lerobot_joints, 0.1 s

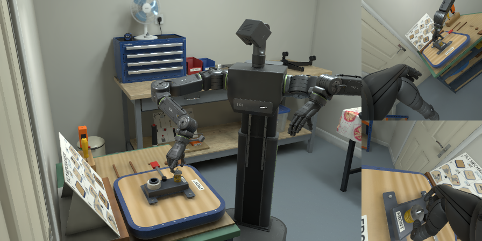R joints 84 50 -101 104 45 -65 79, 567 -215 162, -2 -1 -100, 98 -18 -1, 31, tips 12 9 91, 13 69 91, 5 37 63, -8 34 56, -18 33 50. L joints 127 79 -110 123 105 -63 0, 430 251 369, 0 0 -100, -71 70 0, 81, tips 13 10 103, 18 -89 104, 3 -90 105, -11 -90 102, -24 -88 86. Torso joints 765. Base. Camera 1728 308 890, -85 -37 -36, -39 92 -1
{"right_j1.pos": 84.0, "right_j2.pos": 49.8, "right_j3.pos": -101.2, "right_j4.pos": 104.4, "right_j5.pos": 45.1, "right_j6.pos": -65.1, "right_j7.pos": 78.8, "right_grip.pos": 38, "right_thumb_x.pos": 12.5, "right_thumb_y.pos": 9.4, "right_thumb_z.pos": 91.0, "right_index_x.pos": 13.0, "right_index_y.pos": 69.4, "right_index_z.pos": 91.0, "right_middle_x.pos": 5.1, "right_middle_y.pos": 36.6, "right_middle_z.pos": 63.0, "right_ring_x.pos": -8.3, "right_ring_y.pos": 34.2, "right_ring_z.pos": 55.5, "right_little_x.pos": -17.5, "right_little_y.pos": 32.8, "right_little_z.pos": 49.8, "left_j1.pos": 126.8, "left_j2.pos": 79.2, "left_j3.pos": -109.5, "left_j4.pos": 123.2, "left_j5.pos": 105.0, "left_j6.pos": -63.4, "left_j7.pos": -0.4, "left_grip.pos": 100, "left_thumb_x.pos": 12.6, "left_thumb_y.pos": 10.3, "left_thumb_z.pos": 103.3, "left_index_x.pos": 17.7, "left_index_y.pos": -89.1, "left_index_z.pos": 104.2, "left_middle_x.pos": 3.3, "left_middle_y.pos": -89.6, "left_middle_z.pos": 105.2, "left_ring_x.pos": -10.5, "left_ring_y.pos": -90.1, "left_ring_z.pos": 102.1, "left_little_x.pos": -23.6, "left_little_y.pos": -87.9, "left_little_z.pos": 85.7, "t1.pos": 765.4, "forward.pos": 0.0, "left.pos": 0.0, "turn_left.pos": 0.0}

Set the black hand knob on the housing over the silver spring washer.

{"right_j1.pos": 85.1, "right_j2.pos": 50.3, "right_j3.pos": -100.5, "right_j4.pos": 105.2, "right_j5.pos": 46.4, "right_j6.pos": -66.2, "right_j7.pos": 77.9, "right_grip.pos": 39, "right_thumb_x.pos": 12.4, "right_thumb_y.pos": 9.5, "right_thumb_z.pos": 90.9, "right_index_x.pos": 13.0, "right_index_y.pos": 69.4, "right_index_z.pos": 91.0, "right_middle_x.pos": 5.1, "right_middle_y.pos": 36.7, "right_middle_z.pos": 62.5, "right_ring_x.pos": -8.2, "right_ring_y.pos": 34.5, "right_ring_z.pos": 54.7, "right_little_x.pos": -17.6, "right_little_y.pos": 32.5, "right_little_z.pos": 49.6, "left_j1.pos": 126.8, "left_j2.pos": 79.2, "left_j3.pos": -109.6, "left_j4.pos": 123.2, "left_j5.pos": 105.0, "left_j6.pos": -63.4, "left_j7.pos": -0.4, "left_grip.pos": 100, "left_thumb_x.pos": 12.6, "left_thumb_y.pos": 10.3, "left_thumb_z.pos": 103.3, "left_index_x.pos": 17.7, "left_index_y.pos": -89.1, "left_index_z.pos": 104.2, "left_middle_x.pos": 3.3, "left_middle_y.pos": -89.6, "left_middle_z.pos": 105.2, "left_ring_x.pos": -10.5, "left_ring_y.pos": -90.1, "left_ring_z.pos": 102.1, "left_little_x.pos": -23.6, "left_little_y.pos": -87.9, "left_little_z.pos": 85.7, "t1.pos": 765.4, "forward.pos": 0.0, "left.pos": 0.0, "turn_left.pos": 0.0}
